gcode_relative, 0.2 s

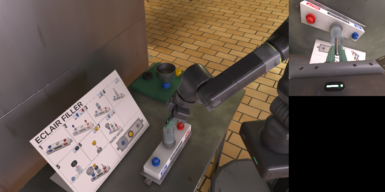R 534 14 1018, 38 -7 -92, 17 99 0, 11. Camera 625 575 1668, -2 -74 -67, -99 8 -7

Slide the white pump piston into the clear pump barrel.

G91 G1 X0.6 Y0.3 Z-9.6 A0.0 B0.0 C0.0 S6.6
